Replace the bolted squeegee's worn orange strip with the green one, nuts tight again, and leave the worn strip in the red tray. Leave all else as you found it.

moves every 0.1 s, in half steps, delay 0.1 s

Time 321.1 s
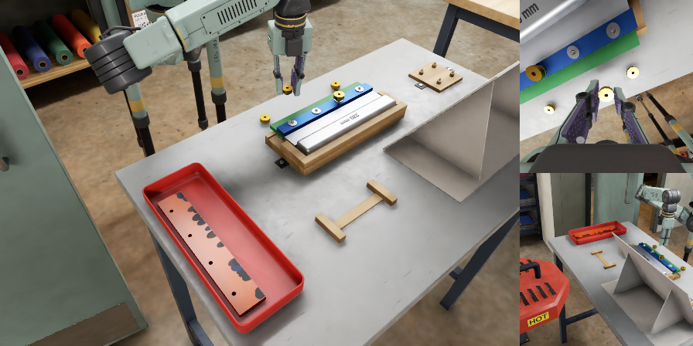C546 R514629442500600501404500472024e433597413

R558504465498392500500e546498499
R559504465500392498500e548502499
R556502467500400498500e552518494
R548504471498410498500
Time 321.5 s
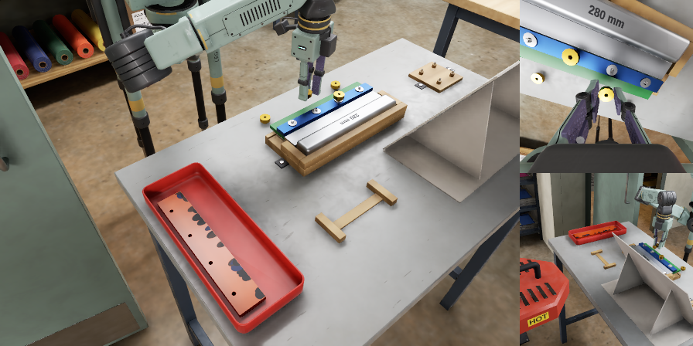C546 R526629435499600501454500411024e444597413

R537504478498430498500
R524500486500454498500
R511500492500478500500
R504500497498492500500
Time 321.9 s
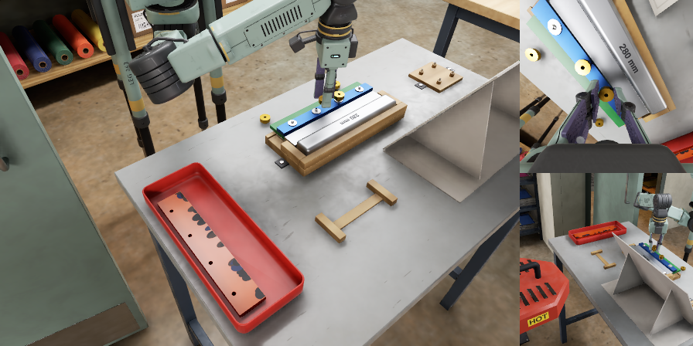C546 R534629430500600501506501400024e453602412

hold
hold
hold
hold
hold
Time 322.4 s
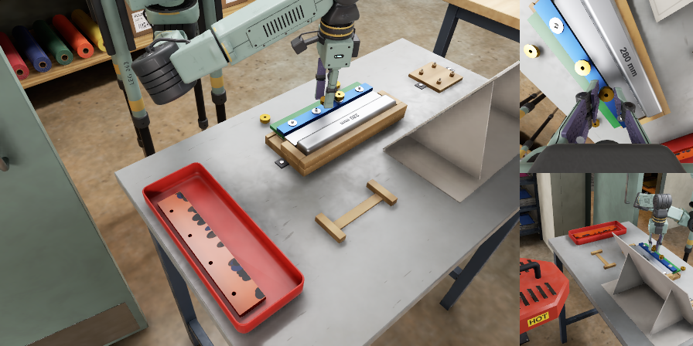C546 R535629430500600500509500400024e453602412

R490504499e484494500
R480508499e472490500
R478506499e468488501
R482506499e474488502
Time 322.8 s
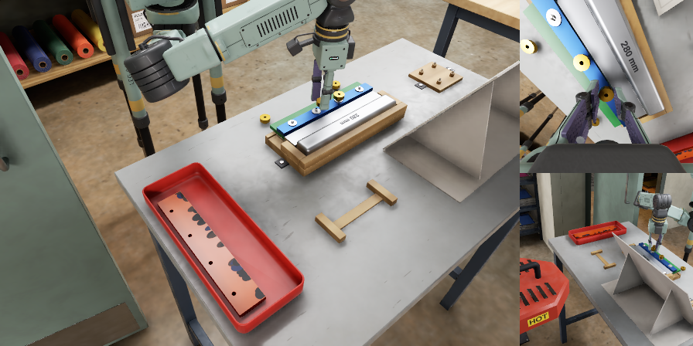C546 R532630430500600500509500400024e450601412

R490512499e482496501
R496514499
R500510500
hold
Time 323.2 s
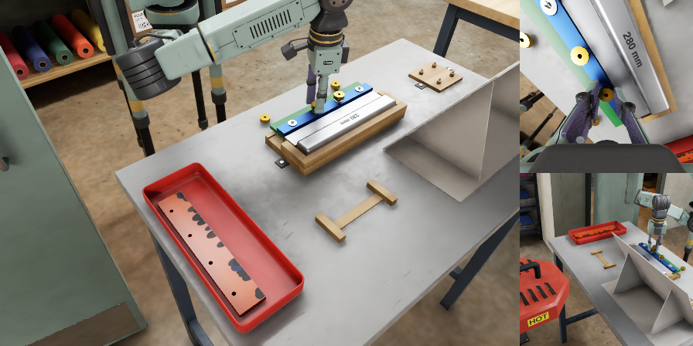C546 R530632430500600500509500400024e446600412

hold
R502504500500524500500
R502504500500550500500
R500504500500580500500
R500504500500606500500
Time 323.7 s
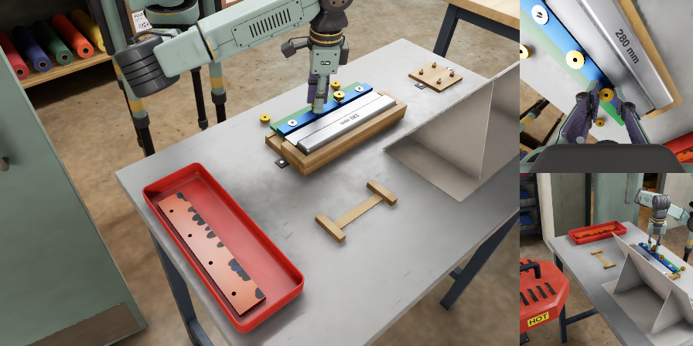C546 R530632430500600500491500400024e446599412

R500504500500614500500
R502504502500616500500e490470514
R502504502500620500500e493480509
R502504502500620500500e498498500
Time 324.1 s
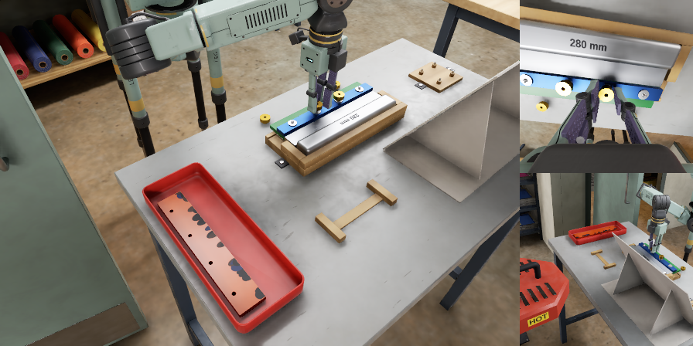C546 R530633429500600500421500438024e443591415

R502504502500616500500e498498500
R502504502500616500500e500500500
R504504501500618500500e502502500
R504504501500618500500e500500500
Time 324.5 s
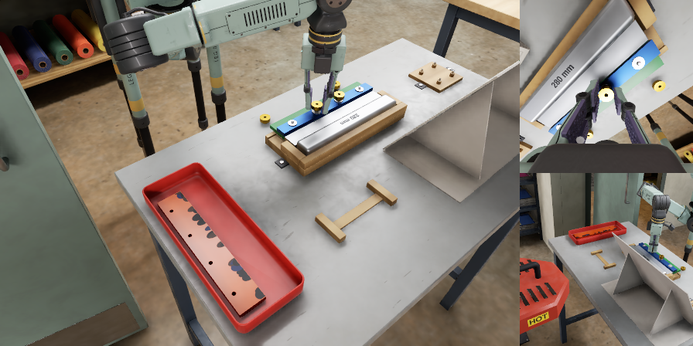C546 R529633429500600500402500522024e442590416

R504504501500618498500e502502498
R506504501500618498500e502504498
R506504501500616498500e502504498
R506504499500618500500e504506497
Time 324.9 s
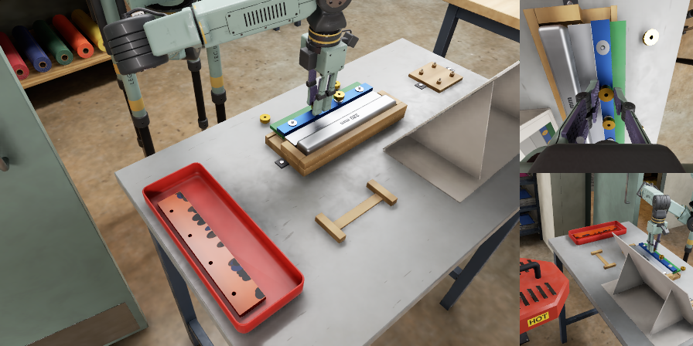C546 R529633430500600500456500590024e442590416

R506504499500616500500e500498502
R504504499500618498500e502502500
R504504499500620498500e498500500
R504504499500616498500e500502498
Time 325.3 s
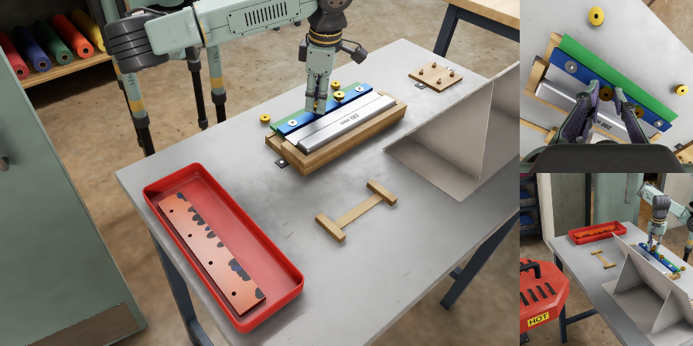C546 R530633430499600500541500591023e443590416

R504504497500616500500e502504498
R504504497500620500500e500496502
R504504497498618500500e500500500
R504504499498618500500e502504498
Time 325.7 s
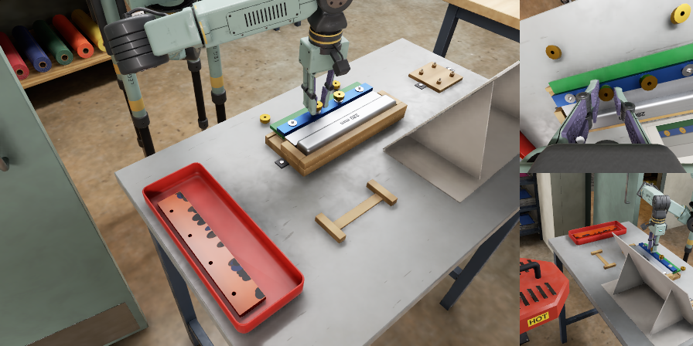C546 R530633430500600501596500526023e442590416

R504504499500618500500e502504498
R504504499500620500500e495486507
R502504500500618500500e497488507
R502504500500610500500e497492505
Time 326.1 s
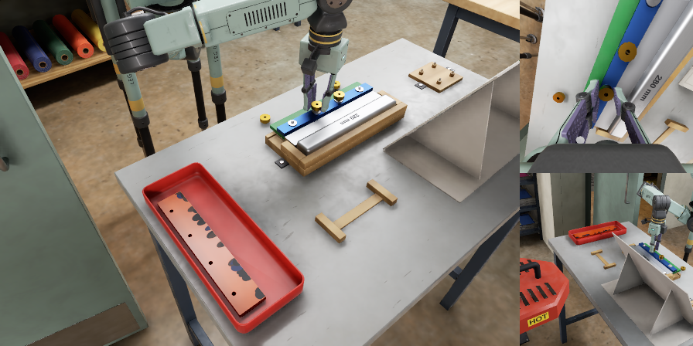C546 R530633430500600500582500443023e442589417

R502504500500568500500
hold
hold
hold
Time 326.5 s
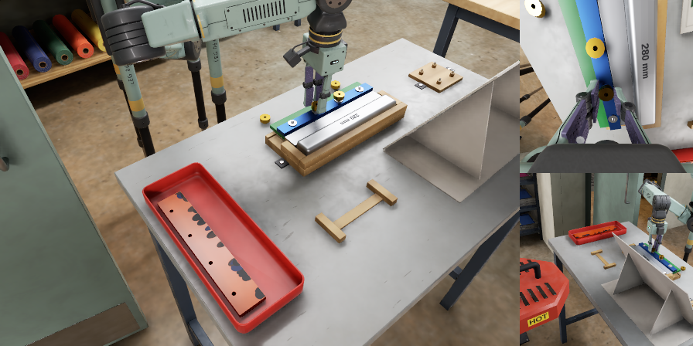C546 R530633430500600500542500409023e442587418

R502504500500500500510
R502504500500500500509
hold
hold
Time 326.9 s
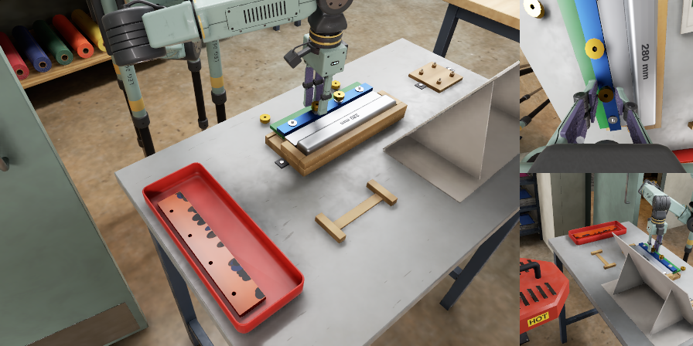C546 R530633430500600500542500409032e442587418

R500500500500488500500
R500500500500466500500
R500500500500436500500
R502500500500406500500e511540480
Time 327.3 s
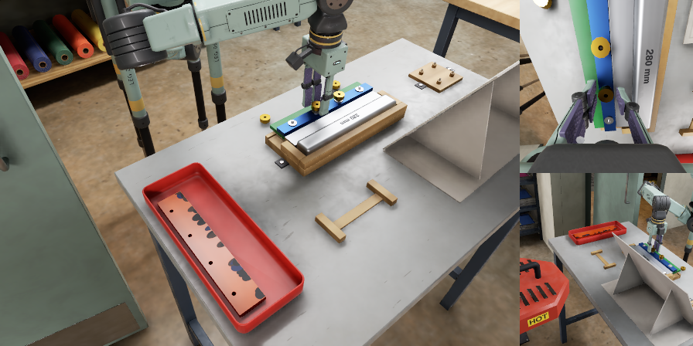C546 R530633430500600500558500418032e442589417

R502500500500390500500
R500500500500386500500
R498500500500384500500e509528491
R500500500500384500500e505516495
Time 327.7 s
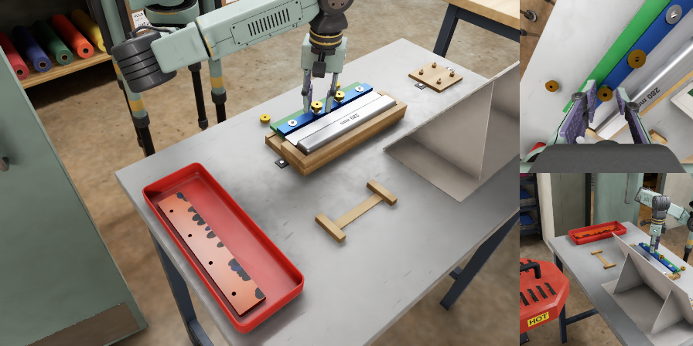C546 R530633430500600500599500487032e445597413

R500500500500384500500e502506498
R500500500500382500500e502504498
R500500500500384500500e496494503
R500500500500382500500e500500500
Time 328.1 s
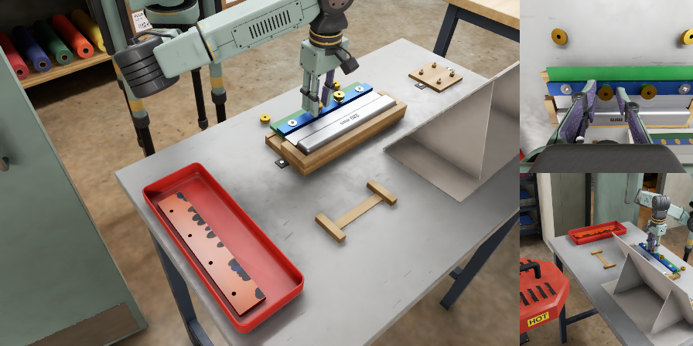C546 R530633430500600500573500568032e446599412

R500500500500382500500e498498500
R500500500500382498500e500504498
R500500500500386500500e496498501
R500500500500386500500e502502500
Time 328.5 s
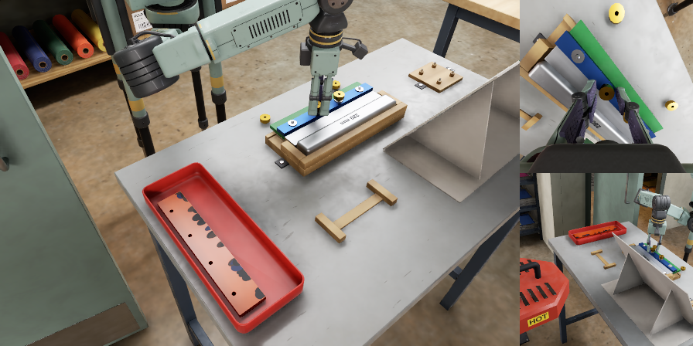C546 R530633430500600500494500600032e446599412

R500498500500382500500e498498500
R500500500500382500500e498498500
R500500500500382500500e498494502
R500500500500386500500e500502500
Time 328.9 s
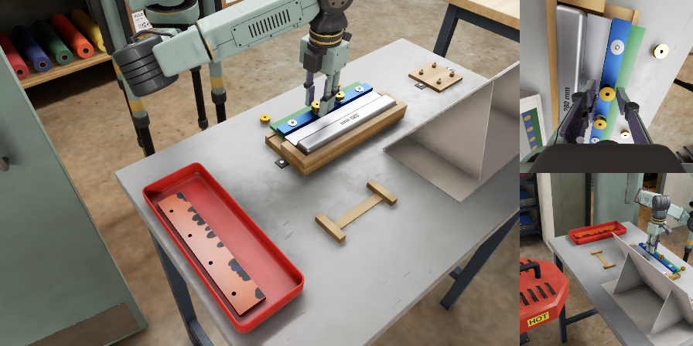C546 R530633430500600500418500558032e445599412

R500500500500386500500e502502500
R500500500500382500500e498498500
R500500500500382500500e502500500
R500500500500384500500e500500500
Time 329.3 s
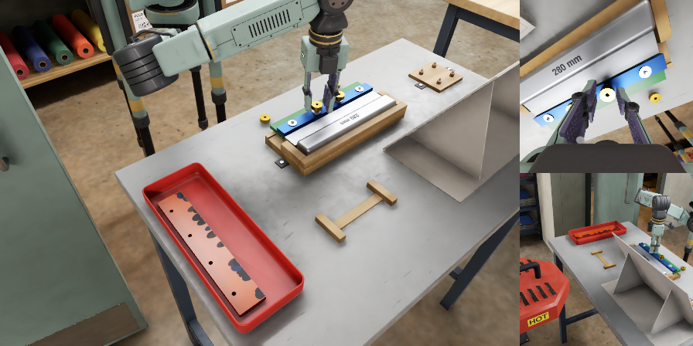C546 R530633430500600500403500475032e445599412

R500500500500384500500e502502500
R500498500500384500500e498494502
R500500500500384500500e502506498
R500500500500384500500
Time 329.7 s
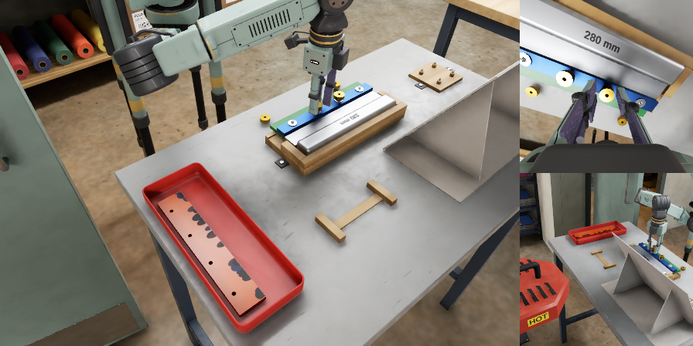C546 R530633430500600500459500409032e445599412

R500500500500410500500
R502500500500458500500
hold
R500500500
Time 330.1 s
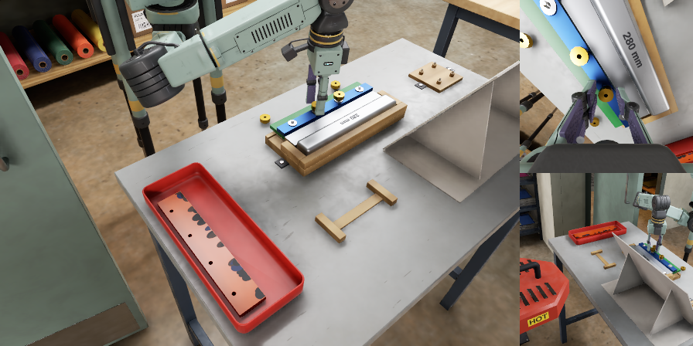C546 R530633430500600500510500400032e448604411

hold
R500500500500502500482
hold
hold
hold
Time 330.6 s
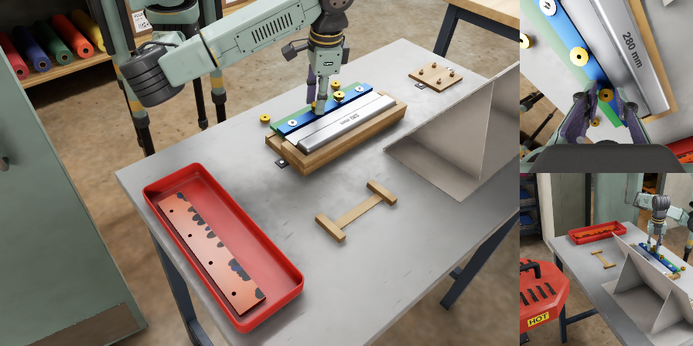C546 R530633430500600500509500400027e448603411

hold
hold
hold
hold
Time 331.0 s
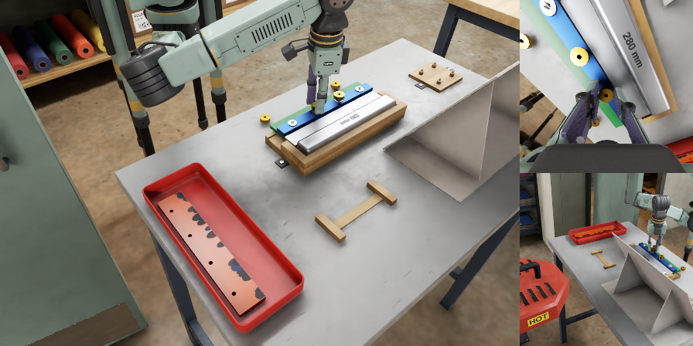C546 R530633430500600500509500400024e448603411

R500500500500512500500
R500500500500534500500
R500500500500562500500
R500500500500592500500
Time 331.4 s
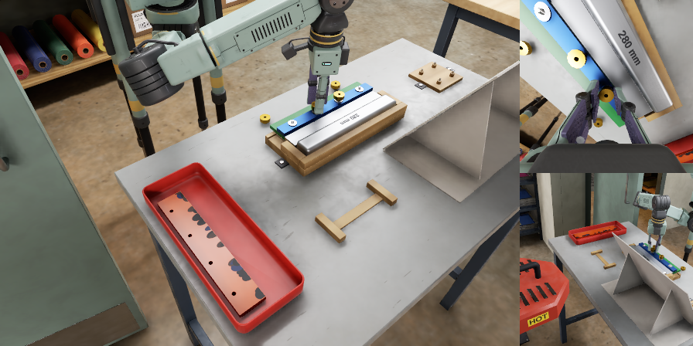C546 R530633430500600500496500400024e447602411

R500500500500608500500e482454517
R500500502500614500500
R500500502500616500500
R500500502500618500500e493480509
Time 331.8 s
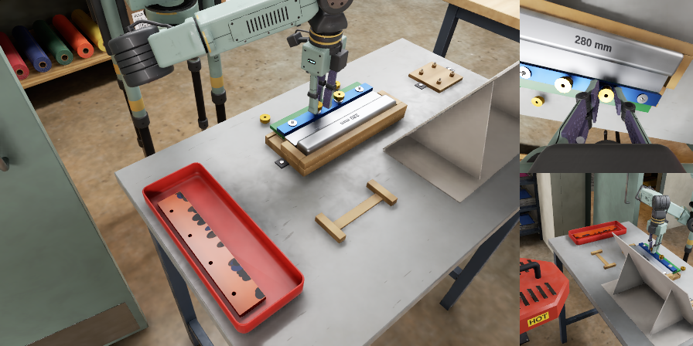C546 R530633429500600500428500430024e443594414

R502500502500618500500e499492504
R503500504500616500500e502498502
R505500503500616500500e504502499
R505500503500614500500e502498500
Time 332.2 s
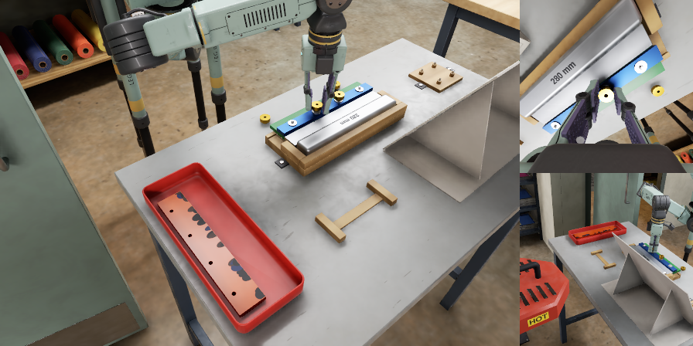C546 R529633429500600500401500513024e442590416

R505500503500616498500e502502498
R506500501500616498500e500496502
R506500501500616498500e502502500
R506500501500614498500e503510495
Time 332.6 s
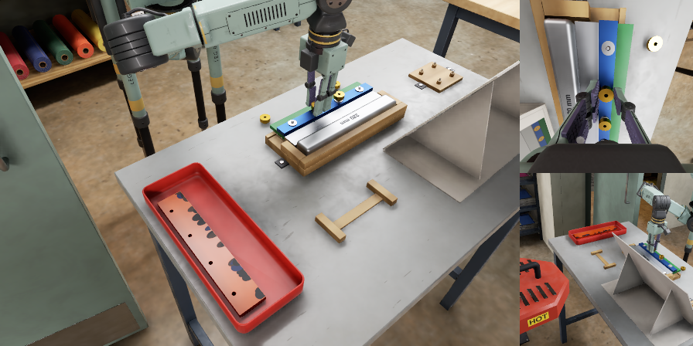C546 R529633430499600500446500584024e442590416

R506500501500614498500e502502500
R506500499500616498500e502504498
R506500499500618498500e500500500
R506500497498616498500e500500500
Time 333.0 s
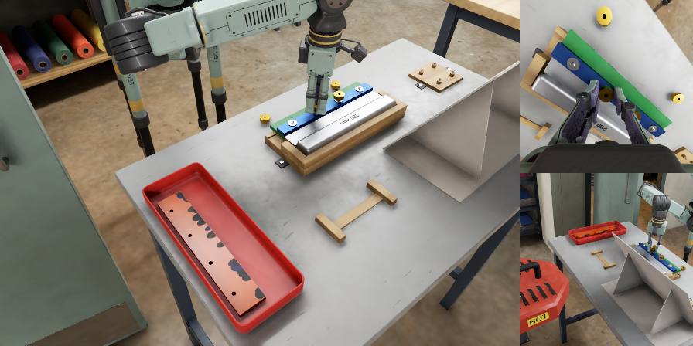C546 R529633430499600501531500595024e443591416

R506500497498616498500e502502500
R506500497498616498500e500496502
R506500497498614498500e502500500
R504500497498614500500e502504498
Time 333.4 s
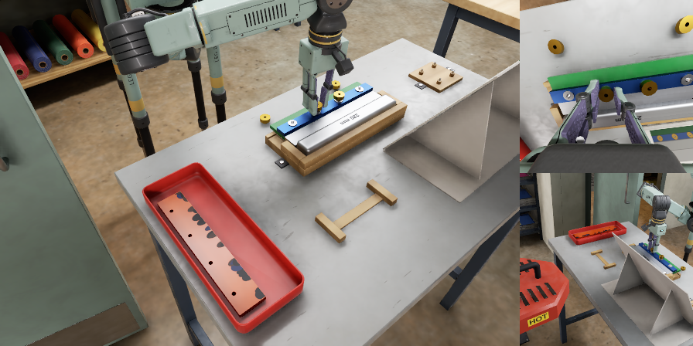C546 R530633430499600501593500537024e442590416

R503500495500616500500e502504498
R503500495500618500500e500494502
R502500498498618500500e499492504
R502500498498618500500
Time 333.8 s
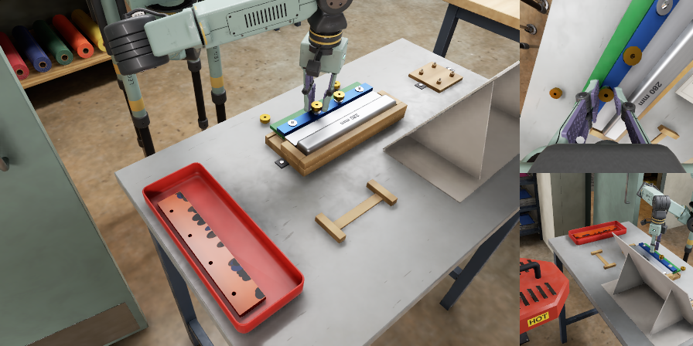C546 R530633430500600501588500453024e442590416

R502500498500590500500e494474515
R502500498500544500500
hold
hold
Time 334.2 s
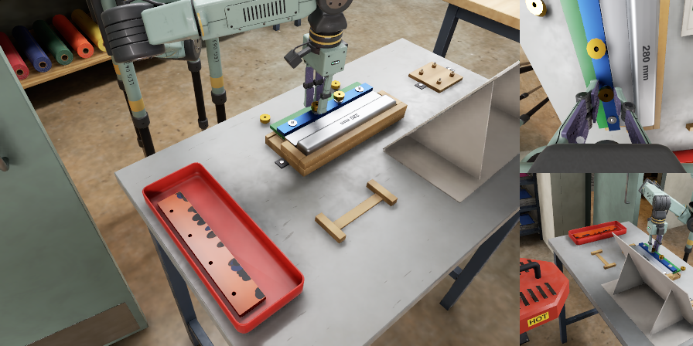C546 R530633430500600500543500410024e441586418

R500500498500500500510
R500500498500500500509
R500500500
hold
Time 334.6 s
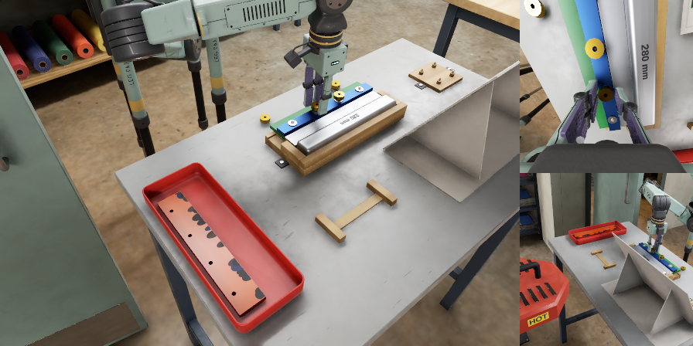C546 R530633430500600500543500409032e441586418

R500500500500496500500
R500500500500476500500
R500500500500452500500
R500500500500420500500
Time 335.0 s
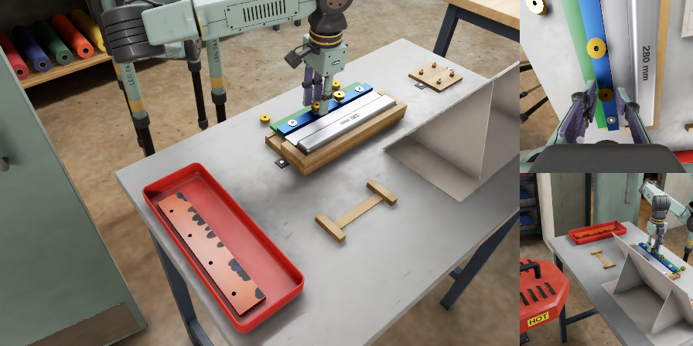C546 R530633430500600500549500413033e442587418

R500500500500398500500e513544478
R500500500500388500500
R500502500500384500500
R500500500498384500500e512530488
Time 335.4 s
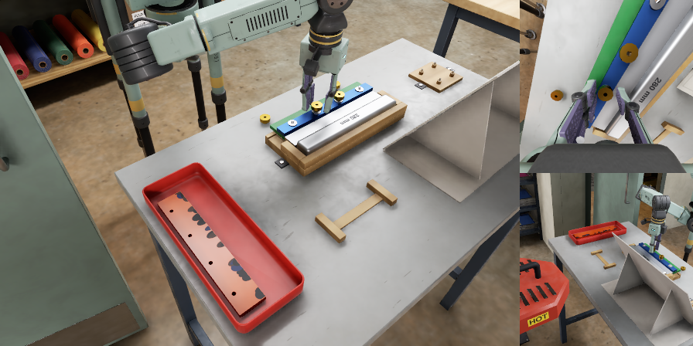C546 R530633430500600500594500467033e444595414

R500500500498382500500e507514495
R500500500500386500500e498496502
R500500500500384500500e500500500
R500500500500384500500e500498500
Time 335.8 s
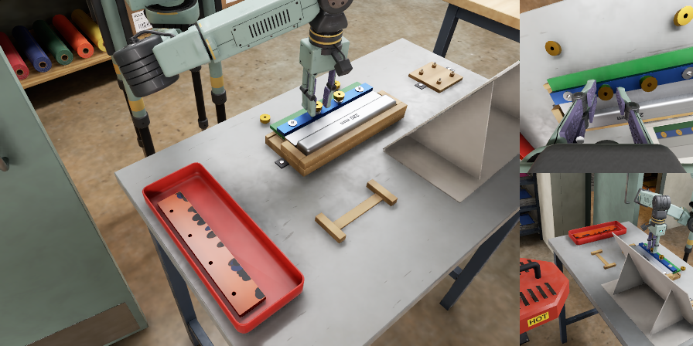C546 R530633430500600500586500551033e445599412

R500502500500382500500e502502500
R500500500500382500500e498496502
R500500500500384500500e502506498
R500500500500384500500e500498500
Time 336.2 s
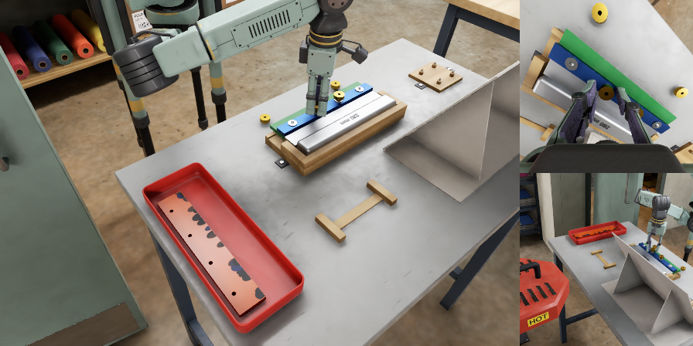C546 R530633430500600500515500599033e445599412

R500500500500386500500e500498500
R500500500500384500500e498496502
R500500500500382500500e502502500
R500500500500384500500e500500500
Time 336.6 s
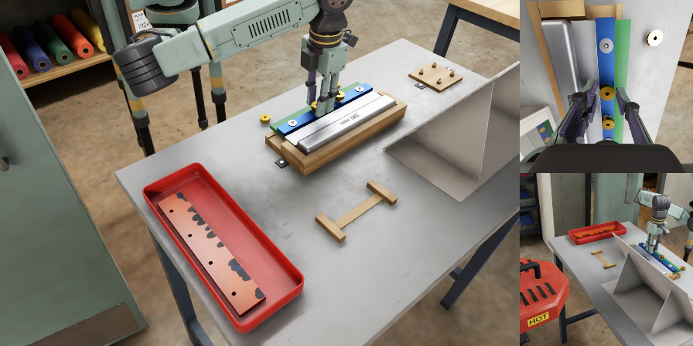C546 R530633430500600500434500575033e445599412

R500500500500386500500e498494502
R500500500500384500500e500500500
R500500500500384500500e502500500
R500500500500384500500e502506498
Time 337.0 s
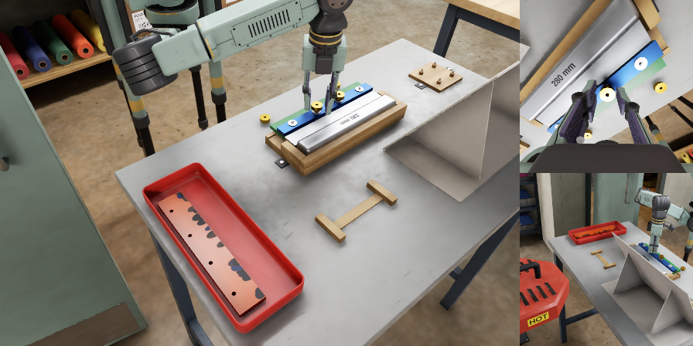C546 R530633430500600500400500497033e445599412

R500500500500386500500e498496502
R500500500500384500500e502502500
R500500500500384500500e502504498
R500500500500382500500e504506497
